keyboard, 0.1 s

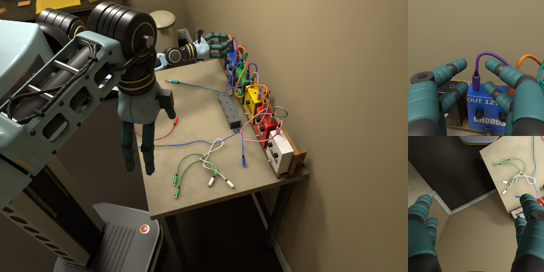R -116 443 354, 0 100 0, 23 0 97, 112, tips 19 -66 131, 19 66 131, -19 66 131, -19 -66 131. L 56 704 1025, 91 6 40, 40 1 -92, 23, tips 18 20 131, 19 -20 131, -19 -19 131, -19 19 131. Base. Camera 888, -3 78 62, 100 4 0

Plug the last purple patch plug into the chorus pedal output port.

L> a6 s2 k1 e2 j3
